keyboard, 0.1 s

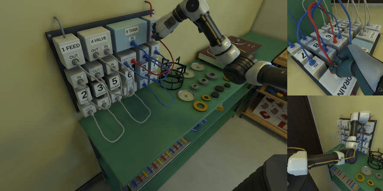R 73 301 759, -31 63 71, -71 34 -61, 0, tips 20 40 125, 18 56 127, 6 44 68, -10 41 60, -21 40 55. Base. Camera 1481, 1 67 74, 100 -1 0

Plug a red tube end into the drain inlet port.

> d2 f1 s2 thumb 0 -9 1 index -1 9 2 middle 0 0 2 ring 0 -1 1 little 0 0 3
